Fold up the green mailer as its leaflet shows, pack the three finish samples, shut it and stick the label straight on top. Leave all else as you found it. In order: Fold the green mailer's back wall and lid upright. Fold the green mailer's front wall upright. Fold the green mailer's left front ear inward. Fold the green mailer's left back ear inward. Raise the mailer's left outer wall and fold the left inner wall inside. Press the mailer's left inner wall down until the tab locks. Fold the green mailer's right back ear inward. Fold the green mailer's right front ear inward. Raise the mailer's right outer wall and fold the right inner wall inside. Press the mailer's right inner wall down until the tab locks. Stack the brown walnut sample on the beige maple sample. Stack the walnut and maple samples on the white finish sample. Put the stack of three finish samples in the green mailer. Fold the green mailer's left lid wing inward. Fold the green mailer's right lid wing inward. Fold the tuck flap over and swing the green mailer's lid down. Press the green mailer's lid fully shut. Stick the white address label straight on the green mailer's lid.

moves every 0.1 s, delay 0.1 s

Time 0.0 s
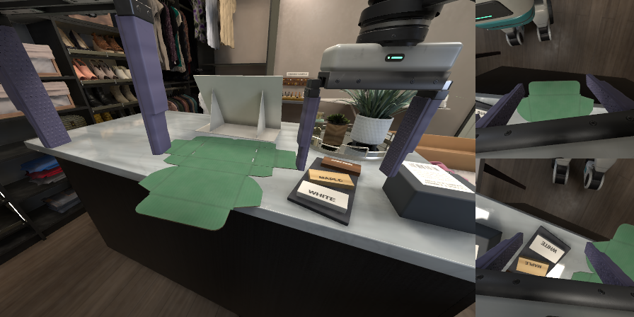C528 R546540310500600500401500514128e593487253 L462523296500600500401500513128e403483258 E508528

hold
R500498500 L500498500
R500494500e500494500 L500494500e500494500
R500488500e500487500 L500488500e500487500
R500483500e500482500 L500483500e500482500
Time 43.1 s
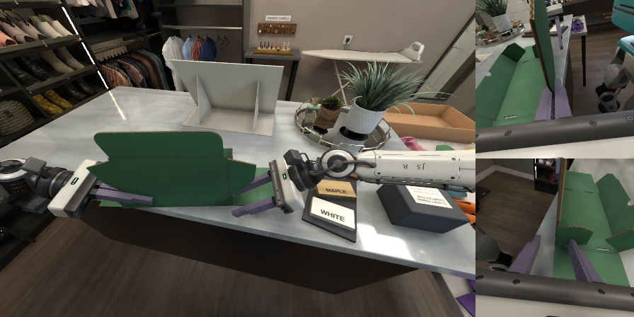C545 R497605310419558501501500600058e617542278 L445598308592540504502507400003e365558234 E500545

R476500497
R483499495500500502500
hold
hold
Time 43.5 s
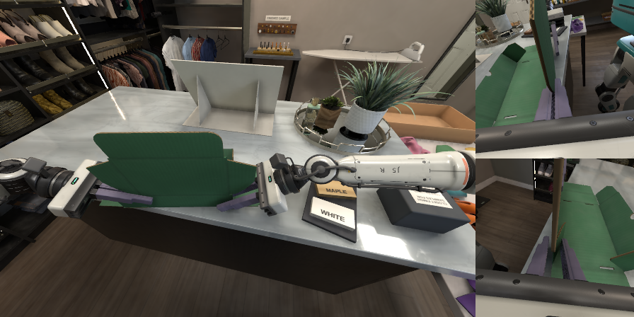C545 R488605309415553501501500600024e612546283 L445598308592540504501507400003e366558234 E500545

hold
R500501500500500500483
hold
hold
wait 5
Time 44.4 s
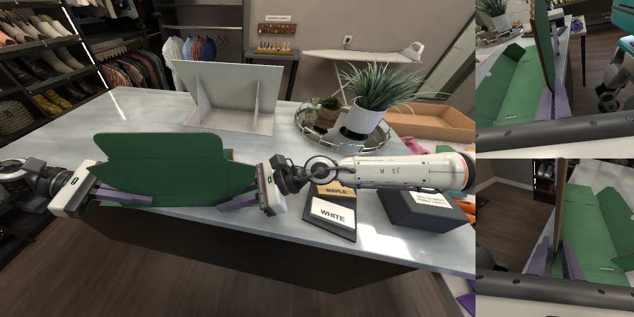C545 R488605309415553501501500600024e612546283 L445598308592540504501507400003e365558234 E500545

hold
R500500499
R500500499499499500517
hold
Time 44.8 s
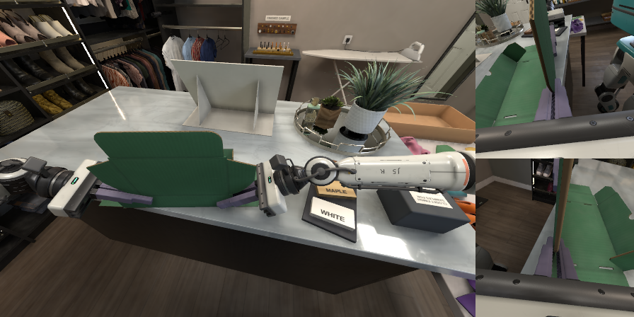C545 R488605310415553502502499600009e612545283 L445597308592540504501507400003e365558234 E500545

hold
hold
hold
hold
R509500500500500498526
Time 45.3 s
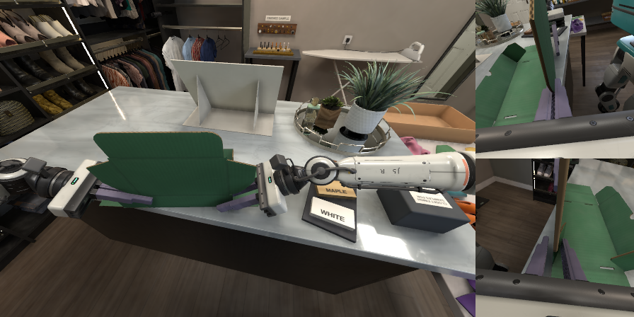C545 R488605309415553501501500600026e612546283 L445598308592540504501507400003e365558234 E500545

R525500499500500495500e513486489
R537500503499499492515
R541499511496499490500
R541498522493499490505
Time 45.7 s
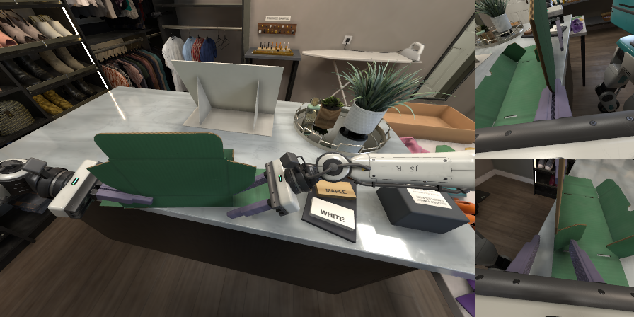C545 R498605310419558501501500600062e617542279 L445598308592540504501507400003e365559234 E500545

R538496530490499492500
R536495534489499493506
R535495534489498494500
R535494534489498494506
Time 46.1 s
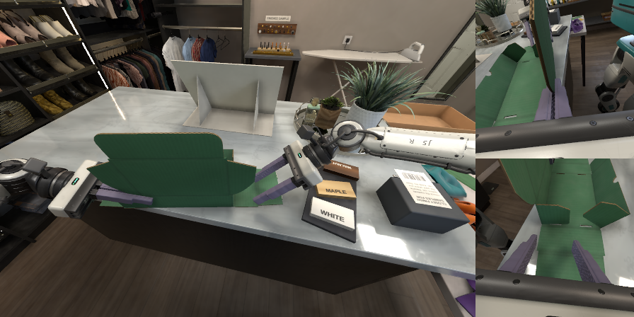C545 R515604321427568491500514599073e617540278 L445598308592540504501507400003e365558234 E500545

R535494534489499493500
R535495534490499493505
R534495533490499494500
R527496526491499495500
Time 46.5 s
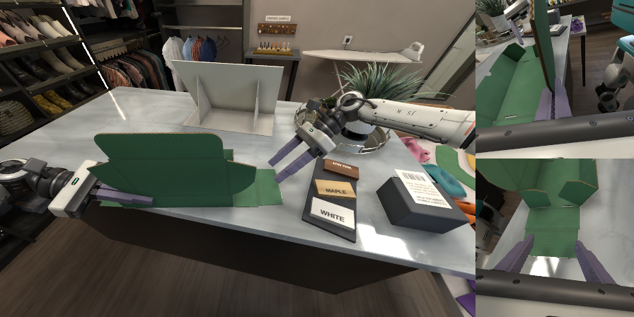C545 R531601336433571477500530595084e609539286 L445598308592540504501507400003e366558234 E500545

R514499514
R504501504
hold
hold
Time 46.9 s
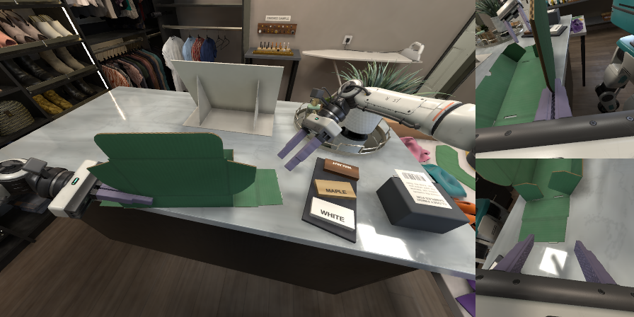C545 R538600343436571471500538593084e601540291 L445598308592540504501507400003e365558234 E500545

hold
hold
R501500500
hold
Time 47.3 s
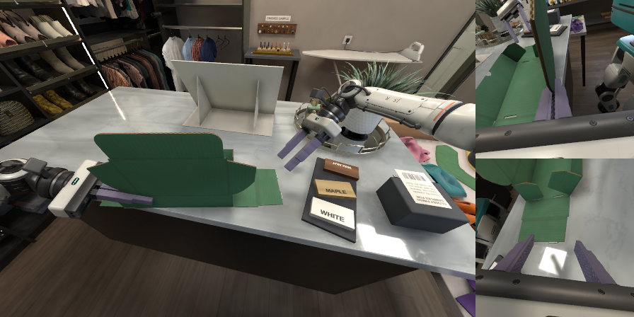C545 R538600343437572471500537593084e601540291 L445598308592540504501507400003e365558234 E500545

hold
hold
L497496499499501494500
L494488499499501487500
L492482499500500484500
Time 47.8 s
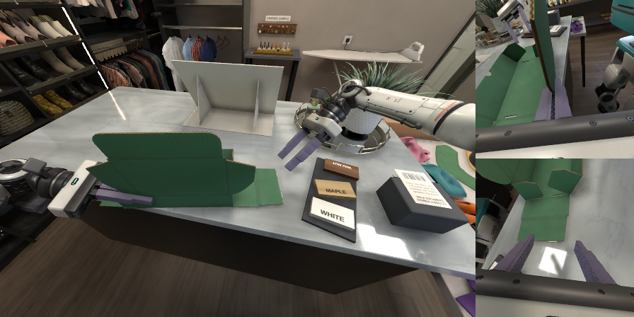C545 R538600343437572471500537593084e601540291 L444597308593537503501507400003e366559234 E500545

L493482499500500485500
L496489500500500490500
hold
hold
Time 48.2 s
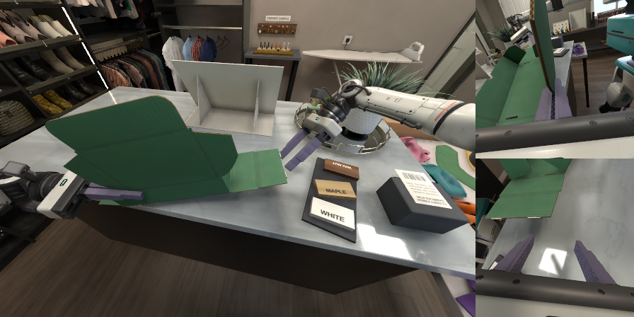C545 R538600343437572471501537593084e601540291 L442590308598518503502507400003e367563233 E500545

hold
hold
L500500498
L501500498
hold
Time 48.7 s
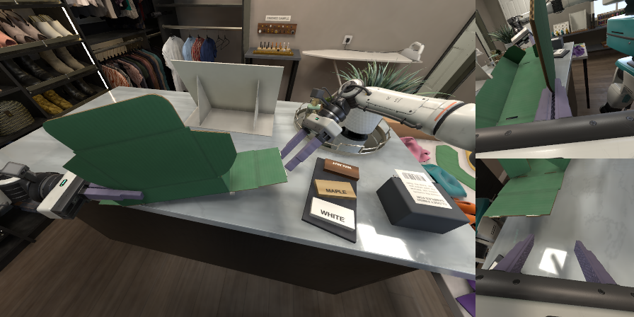C545 R538600343437572471501537593084e601540291 L442590308598518503502507400003e367563232 E500545

hold
hold
R483501502499503506500e498504502
R466502504498505512500e494512504
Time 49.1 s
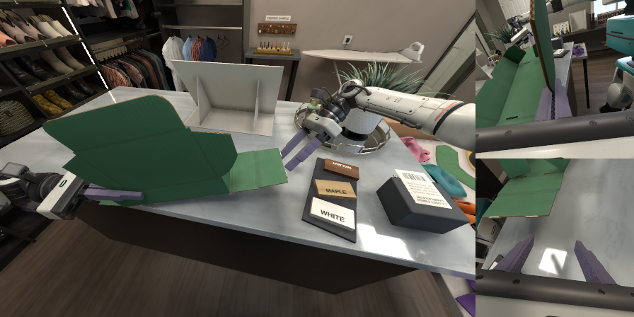C545 R538599343436571472501537593084e601540291 L442590307598518503502507400003e366562232 E500545

R459502505498505515500e493518503 L500500500499500499500
R461501506498505514507 L500501500499500500500
R468498506497503508500 L502505500499500504500
R474495505497500501514 L504510500499500508500
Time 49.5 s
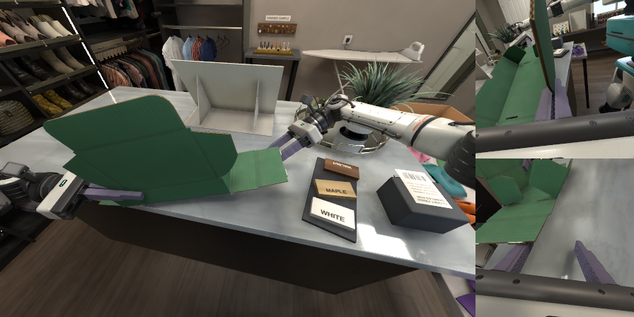C545 R521600345421556474499541591087e598546292 L442591307598519503502507400003e366562232 E500545

R477493505497499498500 L505513499500500510500
R477493505497499498506 L505513499500500511500
R477492506497500498500 L505513499499500511500
R479492506498500498500 L504513499499501511500
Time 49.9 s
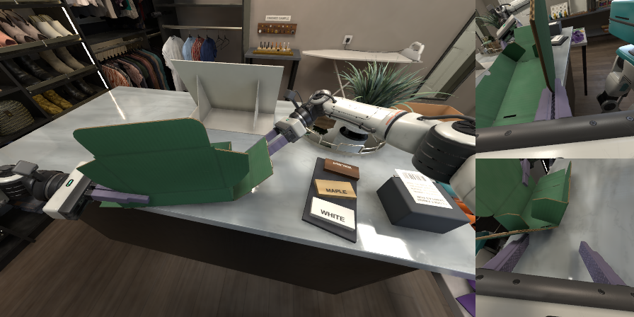C545 R510597347423556470499545589104e588546297 L444596308595532504502507400003e366559233 E500545

R487495503499500499500 L502509499500501508500
hold
L499504499499501502500
hold
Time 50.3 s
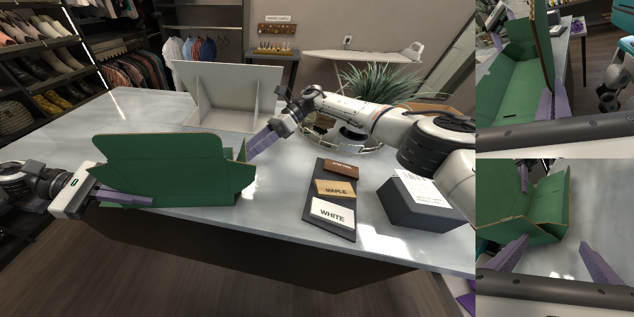C545 R506596349424557470499546589104e581545299 L445598308592539504501508400003e365558233 E500545

hold
R491495500498500500497
R482489498496499500485
R477488495498499499500
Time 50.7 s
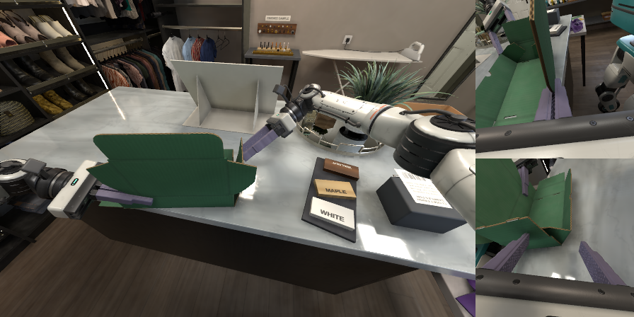C545 R503594348424556468499548588104e580545299 L445598308592540504501508400003e365558233 E500545

R479491492501499498480
R483495488503499498500
R487498485503500498500
R487501480503499499500e518491496
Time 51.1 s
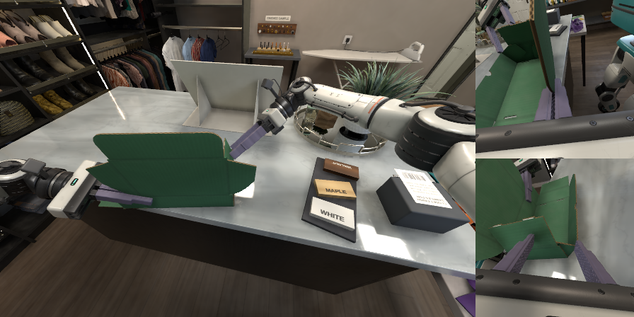C545 R496590345425559469500546589084e579542300 L445598308591540504502507400003e365558233 E500545

R485504477503498499500e514493496
R481508480506496496500e503491499
R478511485510494493500e493488502
R477512487511493491500e487484503
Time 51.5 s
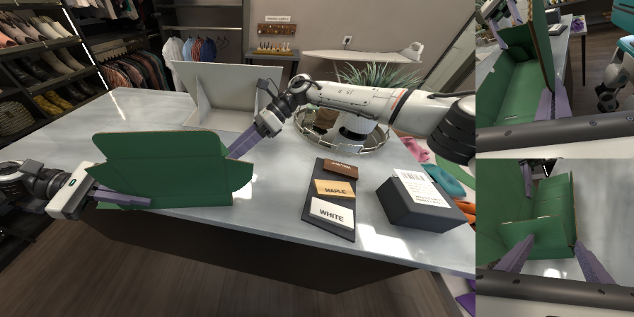C545 R493590340429567477503536593084e586536298 L443598308591541505502506400003e364557233 E500545

R478513487511492490500
R480514487511492488500
R486516488509492486500
R492517492507495486500
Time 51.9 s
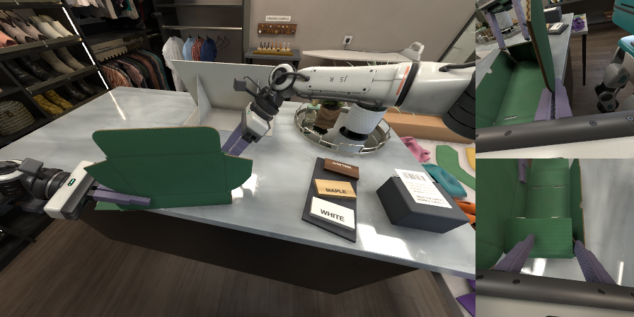C545 R488592338444582488501516599083e583525298 L444598308591541505503506400003e365556233 E500545

R499515498507499485510
R504517503505505486500
R508521507502511487515
R511524504498515488500
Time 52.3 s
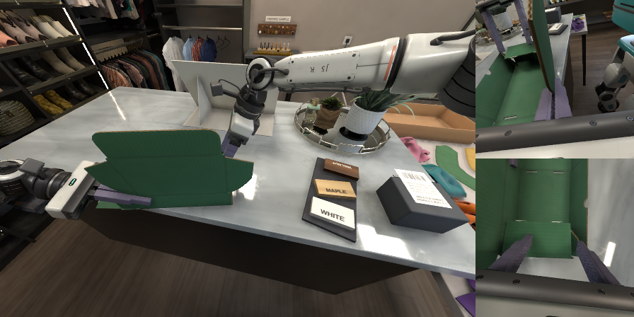C545 R488593339461592497508507599098e574516298 L444598308591541505503507400003e365557233 E500545

R512526502498517489504 L505503500
R513528502498517490500
R513530500498517491500
R514531500499518491500
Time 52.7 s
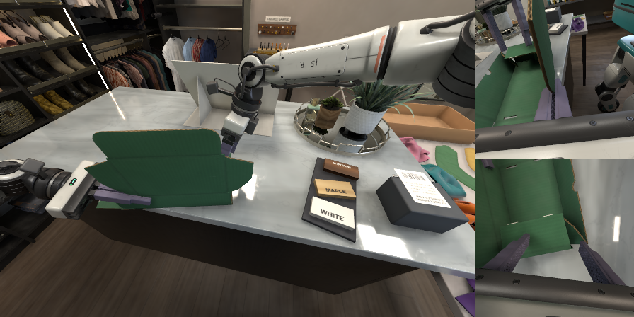C545 R491595340471596497533513594102e569513298 L444598308591541505503507400003e365557234 E500545

R514532499500518490495
R513532498500518489500
R512533496501518489490
R512534497503518488500e482488496
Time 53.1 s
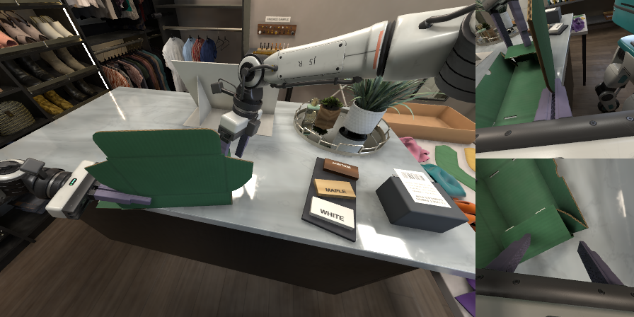C545 R494595339476597495557519580094e567511297 L444598309591541505503507400003e365557234 E500545

R512535497503519487492
R511536495502519487500e483497499
R511538496502519487486e484500500
R500503504500499500500e500500500 L500502503499500500500
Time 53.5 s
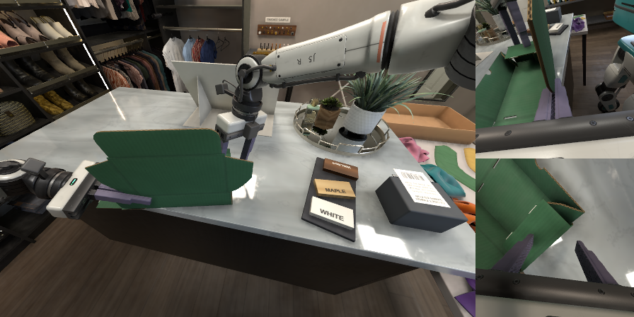C545 R496596336480598495577519560078e565507296 L444598309591541505503507400003e365557234 E500545

R502503509502492501512
L500502503
hold
hold
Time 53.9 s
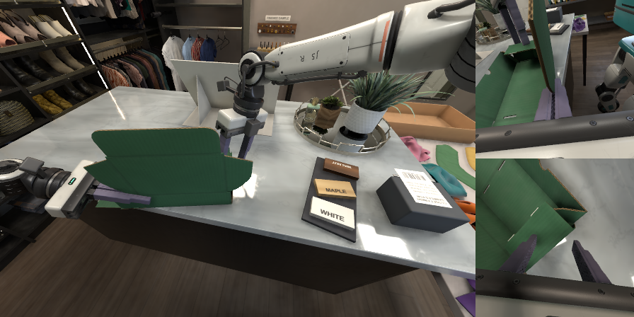C545 R496595337478597493575522563079e567508296 L444598309591541506504506400003e365557233 E500545

hold
R504503503502492502493
R507501505503485506495
R508500506504484508500
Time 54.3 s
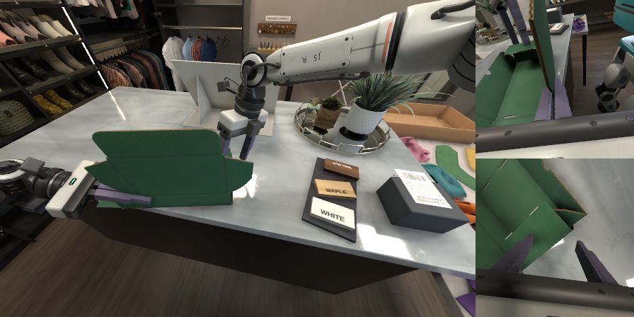C545 R497595337476597493569522569088e568508295 L444598308591541505503506400003e365557233 E500545

R508501508504484509505
R507501509503484510500
R507502509503485511511
R506503509503486512500
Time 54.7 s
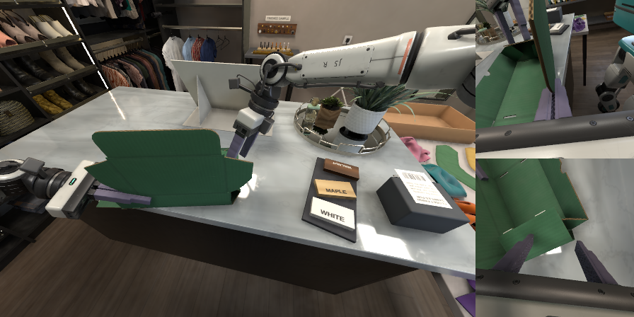C545 R499594339463592490547528584092e577514296 L444598308591541506503506400003e365557233 E500545

R506504510502487513505
R506505511502487513500
R506505510502487513504
R504506510503487513500
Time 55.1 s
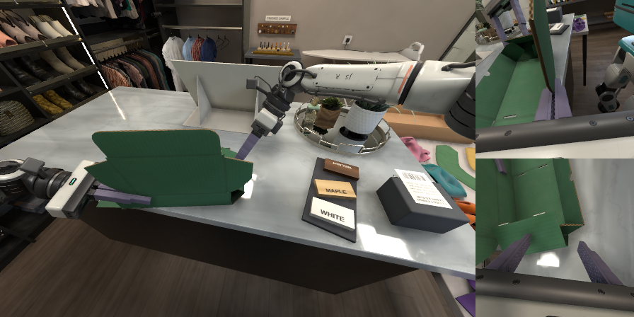C545 R502595343448584484522532592102e584525297 L444598308591541506503506400003e365557233 E500545

R503507509504487513503
R503508509505487513500
R502509509505488513504
R501510509506488512500
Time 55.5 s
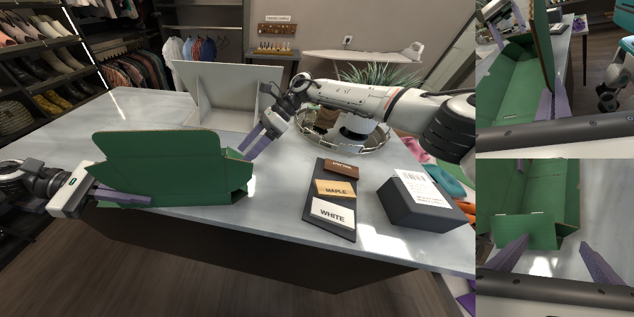C545 R503597347436573476497528596109e584536299 L444598309591541506503506400003e365557233 E500545

R500509508506489511500
R500507506504493507500
R499505503
L500502500500501500500
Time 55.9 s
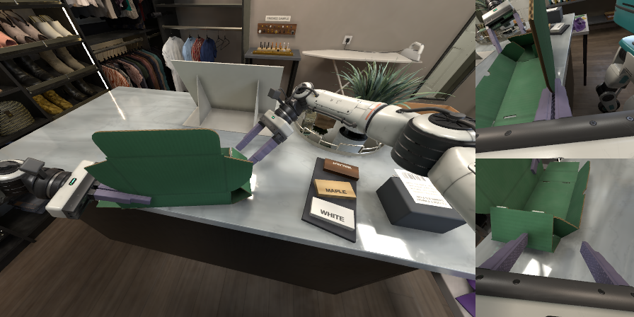C545 R504599349430565471480521596109e579545300 L444598309591541506504506400003e365557233 E500545

hold
R500502502501501500500
R507501502502502501500
R516501502503502501496
R520502502505502501500
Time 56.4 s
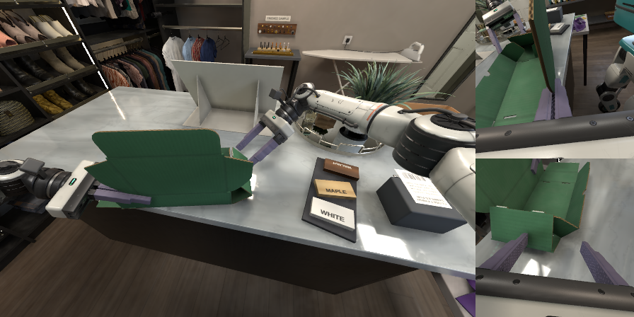C545 R505599349429565472480520596109e581545299 L444598309591541506504506400003e365557233 E500545

R518505501508501501495e528496490
R514509501511501501500e529497488
R507512501512502502500e527501487
R495511501510501503500
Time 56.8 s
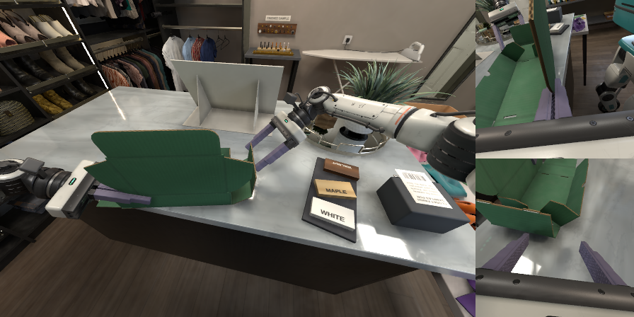C545 R513601350428567481482508598104e593544295 L444598309591541506503507400003e365557233 E500545

R485507501507500502500
R480503500502499501500
R479498500497498500500
R481494500492497497500
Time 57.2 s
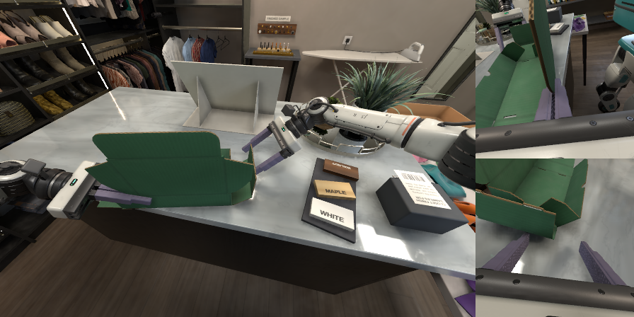C545 R508605350426566489482497598104e595546294 L444599309591541506503507400003e365557233 E500545

R483491500490497496500
R490493500493498498500
hold
R500500500500500500500
